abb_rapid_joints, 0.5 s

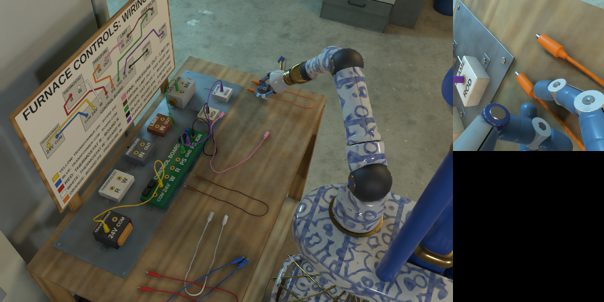R joints 57 58 1 81 -100 -39 -121, 554 -452 865, 76 0 -65, -65 0 -76, 24, tips 0 28 102, 13 7 147, -14 8 146. Torso joints 537. Base. Camera 127 798 2071, 26 -58 -77, -91 -42 1
MoveAbsJ [57.0,57.6,1.3,81.3,-100.5,-39.1,-121.3], vmax, fine, tool0;
g_MoveTo 23.5;
Set_thumb [0.0,28.1,102.2];
Set_index [13.3,7.3,146.8];
Set_middle [-13.9,8.0,146.5];
Set_torso [537.2];
Set_base [0.0,0.0,0.0];

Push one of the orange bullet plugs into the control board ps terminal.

MoveAbsJ [56.5,59.4,2.0,80.5,-99.0,-37.8,-122.8], vmax, fine, tool0;
g_MoveTo 25.3;
Set_thumb [0.0,27.9,101.8];
Set_index [13.4,11.9,147.0];
Set_middle [-13.6,11.6,148.1];
